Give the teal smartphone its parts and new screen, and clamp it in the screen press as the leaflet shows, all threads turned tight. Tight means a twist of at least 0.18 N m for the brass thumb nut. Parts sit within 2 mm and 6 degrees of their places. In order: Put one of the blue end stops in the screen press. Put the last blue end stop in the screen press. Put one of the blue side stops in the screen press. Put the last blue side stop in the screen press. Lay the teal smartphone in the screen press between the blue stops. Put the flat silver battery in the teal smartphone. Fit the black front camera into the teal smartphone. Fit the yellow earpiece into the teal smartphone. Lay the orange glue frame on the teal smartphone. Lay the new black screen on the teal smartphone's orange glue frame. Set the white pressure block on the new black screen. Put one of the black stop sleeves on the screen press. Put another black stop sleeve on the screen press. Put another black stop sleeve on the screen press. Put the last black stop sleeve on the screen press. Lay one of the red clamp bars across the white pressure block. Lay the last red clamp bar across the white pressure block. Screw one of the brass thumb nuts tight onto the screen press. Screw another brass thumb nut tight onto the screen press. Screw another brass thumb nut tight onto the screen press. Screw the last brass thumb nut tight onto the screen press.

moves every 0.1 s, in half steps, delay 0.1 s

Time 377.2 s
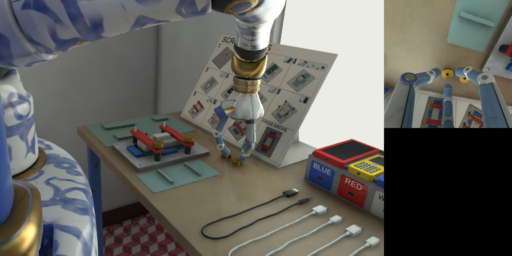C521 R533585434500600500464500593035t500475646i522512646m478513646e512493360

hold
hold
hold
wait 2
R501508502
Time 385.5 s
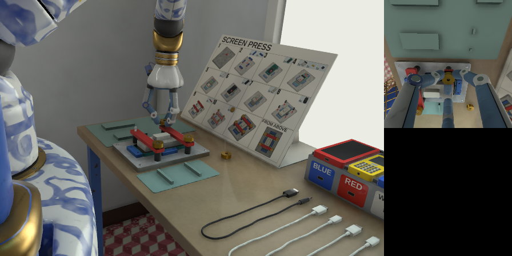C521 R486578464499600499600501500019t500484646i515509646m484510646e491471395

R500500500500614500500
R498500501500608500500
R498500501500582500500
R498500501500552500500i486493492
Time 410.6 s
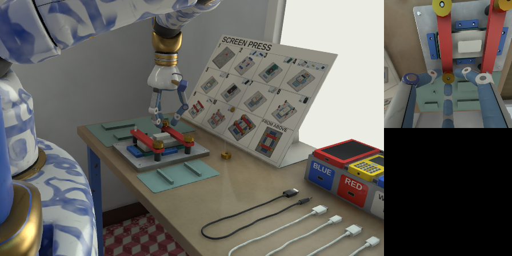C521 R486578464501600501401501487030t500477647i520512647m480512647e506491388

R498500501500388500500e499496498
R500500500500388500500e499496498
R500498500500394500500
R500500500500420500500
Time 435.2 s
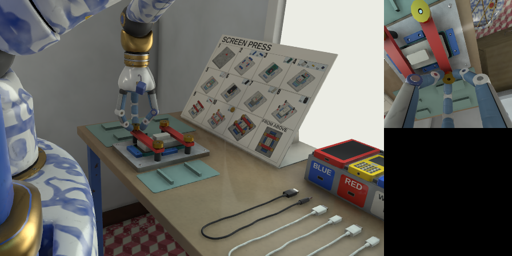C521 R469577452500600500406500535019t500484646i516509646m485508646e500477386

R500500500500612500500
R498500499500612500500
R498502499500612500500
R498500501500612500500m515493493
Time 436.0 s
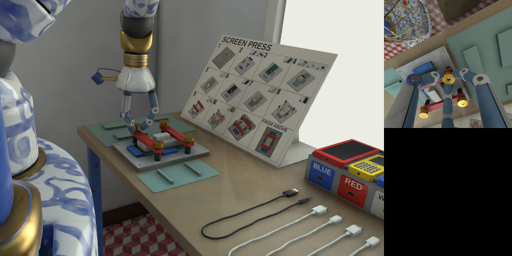C521 R469577451499600501544500590019t500483646i516509646m484508646e488464390

R498500501500612500500i484491491m515493492e472480511
R499502502500612500500e483488507
R499502502500612500500e495498504
R499500502502612499500e502502499
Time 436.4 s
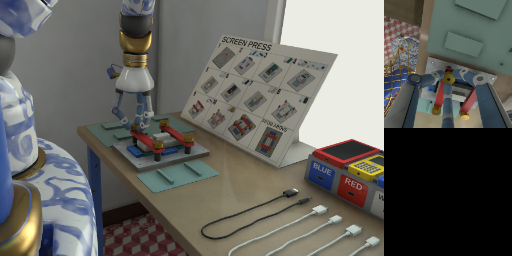C521 R469577451500600501596500528019t500484646i516509646m484509646e482460392

R499500502500612500500
R497502503500612500500
R497502503500606500500
R499500502500580500500
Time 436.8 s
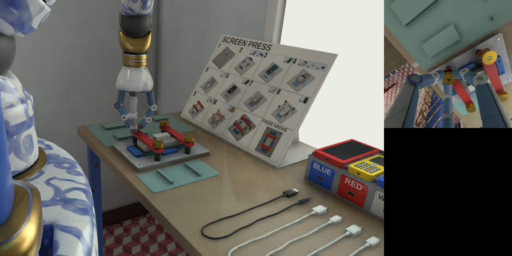C521 R469577452500600501585500447019t500484646i516509646m485509646e480458393

R499500502500552500500
R498500501500526500500
hold
hold
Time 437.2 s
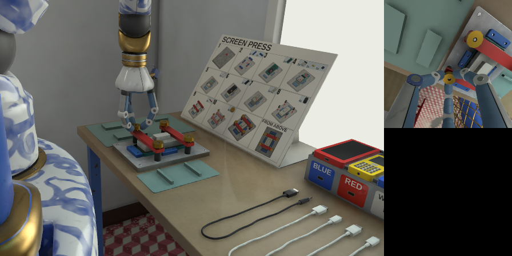C521 R469577452501600501555500416019t500484646i517509646m485510646e475456395

R498502501500496500500t500507496i487493493m511494494
R498502501500494500500t500502499i495497498m504498498
R498500501500490500500t500499500i501500500m499500500
R498500501500482500500t500499500i501500500m499500500
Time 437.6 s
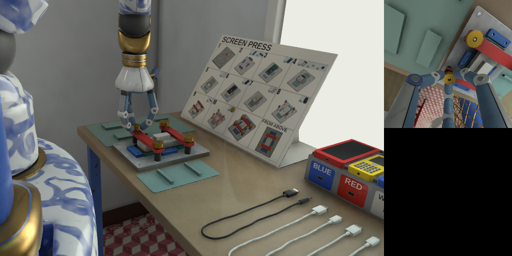C521 R469577452501600501556500417020t500484646i517510646m485510646e475456395

R498502501500464500500t500498500i501500500m499501500
R500502500500442500500t500497500i501500500m498501500
R502500499500416500500t500497500i502500499m498502500
R502500499500398500500i502500499
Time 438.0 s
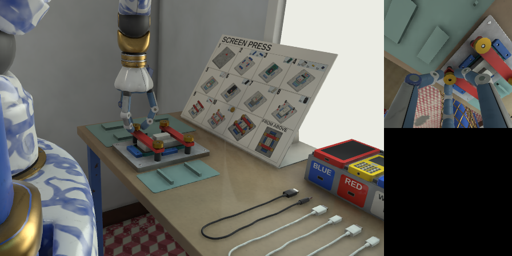C521 R468577452501600501575500434025t500482646i519512647m482511647e478457394

R502498499500392500500t500499500i501500500
R502498499500390500500t500498501m499500500
R502500499500390500500t500498501
R502500499500390500500i499500500
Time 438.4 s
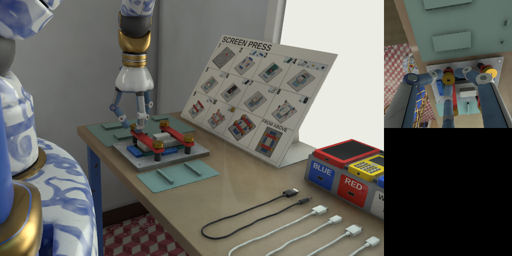C521 R469577452500600501600500507029t500479646i521511646m481512647e486462391

R502500499500390500500t500498500
R502500499500390500500
R500500500500390500500
R500500500498390501500
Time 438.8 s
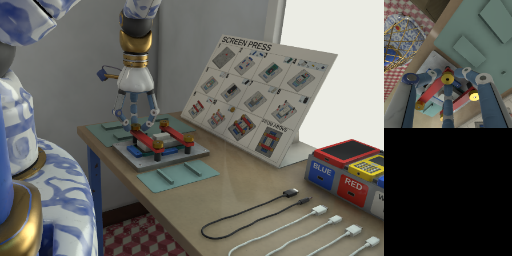C521 R469577452499600501563499578030t500477646i520511646m480512647e493469388

R500500500498390501500
R500500500500390500500
R500500500500388500500
R500500500500388500500
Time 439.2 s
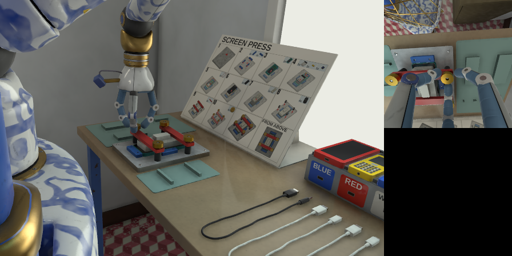C521 R469577452499600500486499599031t500477646i520511646m480512647e499476386

R500500500500390500500
R502500499500390500500
R500500500500390500500
R500500500500390500500
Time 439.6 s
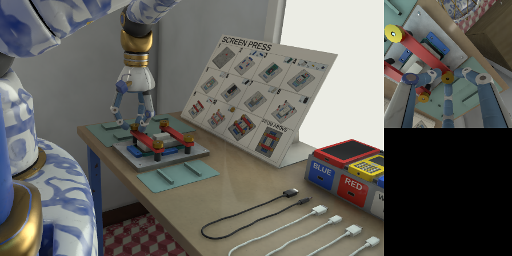C521 R469577452499600500418499557031t500477646i520511646m480512647e503482385

R500500500499390498500
R500500500500390500500e512528498
R498498501500390500500
R500500500500390500500e500498500
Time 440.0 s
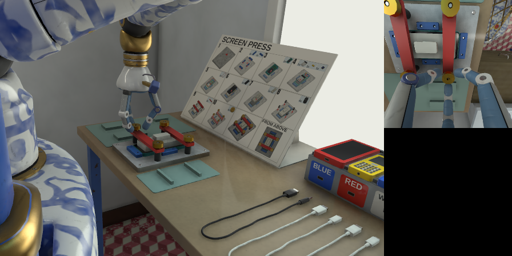C521 R469577452500600499402500478031t500477646i520511646m480512646e506488385

R500500500500390500500
R500500500500390500500e502504499
R500500500500388500500e498492499
R500498500500394500500
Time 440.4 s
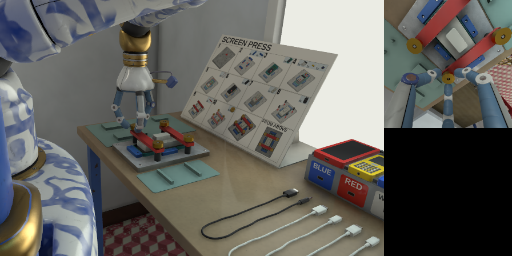C521 R469577452501600500449500414031t500477646i520511646m480512646e506489385

R500498500500420500500
R502500499501450502500
R500500500501476502500
hold
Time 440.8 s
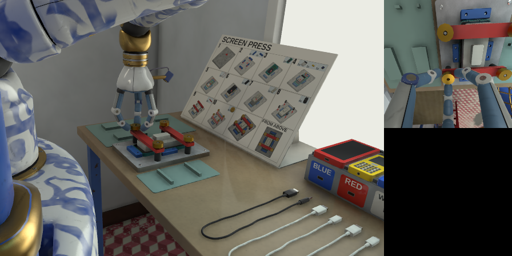C521 R469577452501600500507500400031t500477646i520511646m480512646e507489384

hold
Rt500502500i498499500m502498500
R499500498500504500500t500505500i496498500m504497500
R499500498500510500500
